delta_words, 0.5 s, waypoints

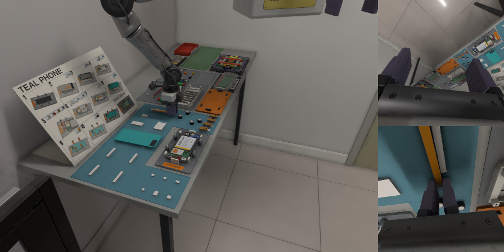R -72 589 982, 0 100 0, 34 0 94, 11. L 384 122 674, 0 100 0, -97 0 -24, 94. Base. Camera 1413, 0 56 83, 100 0 0

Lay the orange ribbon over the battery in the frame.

R right 18 up 41 near 80 cw 26 close 3 L right 0 B500500500
